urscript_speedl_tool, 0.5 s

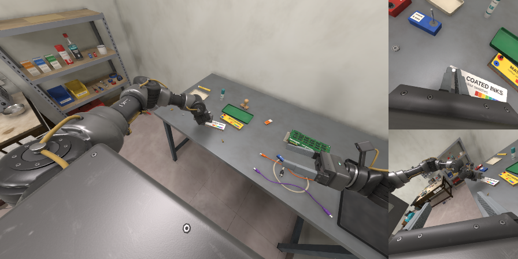R 299 373 206, -79 21 57, 61 38 70, 110. L 67 640 629, 13 75 65, 98 1 -20, 9. Camera 678, 0 77 64, 100 0 0

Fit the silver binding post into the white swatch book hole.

speedl(in_tool([0.000, 0.000, 0.000, 0.00, 0.00, 0.00]), a=5) # right
rq_move(0) # right
speedl(in_tool([0.001, 0.000, 0.005, -0.01, -0.59, 0.00]), a=5) # left
rq_move(237) # left
